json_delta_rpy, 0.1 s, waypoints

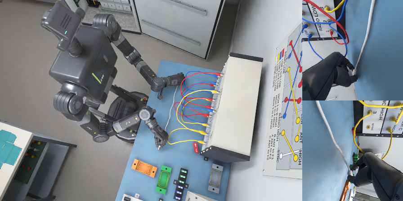R 420 -261 44, 4 -77 -64, 100 0 5, 3, tips 14 33 125, 16 57 126, 7 45 65, -10 42 58, -22 41 52. L 417 217 12, 0 77 -64, -100 -5 -5, 3, tips 14 -34 124, 16 -59 126, 6 -43 74, -10 -41 66, -22 -40 60. Base. Camera 529 -346 1150, -21 29 -93, 95 29 -12

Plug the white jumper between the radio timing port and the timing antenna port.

{"right": {"position": {"x": 0.2, "y": 0.3, "z": 0.0}, "grip": 0.00, "thumb": {"thumb_x": 1.5, "thumb_y": 9.7, "thumb_z": -2.5}, "index": {"index_x": 1.9, "index_y": -9.0, "index_z": -2.5}, "middle": {"middle_x": 0.0, "middle_y": 0.0, "middle_z": -0.7}, "ring": {"ring_x": -0.1, "ring_y": 0.1, "ring_z": 0.0}, "little": {"little_x": 0.3, "little_y": 0.0, "little_z": 0.1}}, "left": {"position": {"x": -0.1, "y": 0.0, "z": -0.3}, "rotation": {"roll": -0.1, "pitch": 0.1, "yaw": 0.0}, "grip": 0.00, "thumb": {"thumb_x": 2.9, "thumb_y": -16.6, "thumb_z": -5.0}, "index": {"index_x": 2.9, "index_y": 16.2, "index_z": -6.0}, "middle": {"middle_x": 0.0, "middle_y": 0.0, "middle_z": -2.5}, "ring": {"ring_x": 0.0, "ring_y": 0.0, "ring_z": -2.4}, "little": {"little_x": 1.0, "little_y": 0.0, "little_z": -1.9}}, "base": {"forward": -0.3, "left": 0.5, "turn_left": 0.0}}
